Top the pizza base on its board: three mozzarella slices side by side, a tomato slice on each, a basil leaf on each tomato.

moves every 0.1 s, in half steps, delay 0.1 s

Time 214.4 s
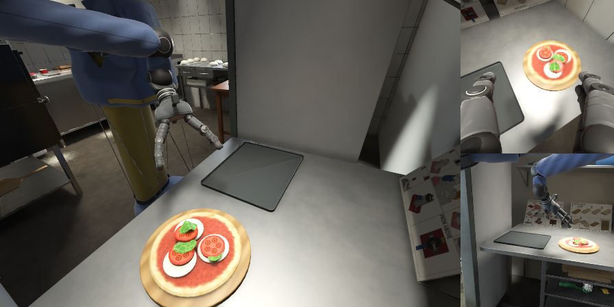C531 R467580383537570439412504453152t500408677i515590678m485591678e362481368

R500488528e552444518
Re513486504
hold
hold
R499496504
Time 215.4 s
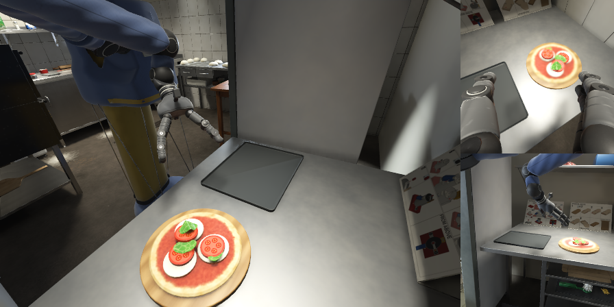C531 R467578388538567436412504452152t500408677i515590678m485591678e374468372

hold
hold
hold
hold
hold
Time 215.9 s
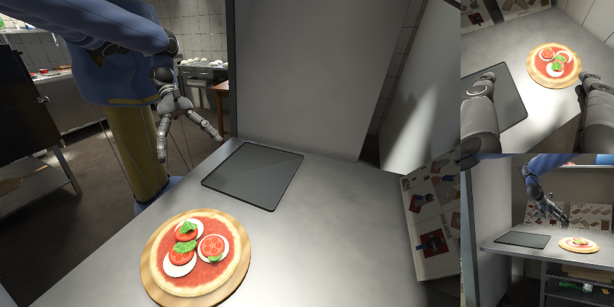C531 R467578388538567436412504452152t500408677i515590678m485591678e374468372

hold
hold
hold
hold
hold
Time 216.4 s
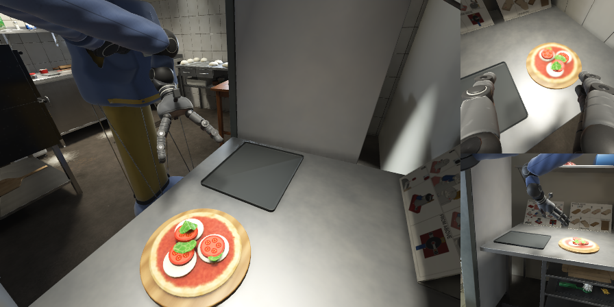C531 R467578388538567436412504452152t500408677i515590678m485591678e374468372

done
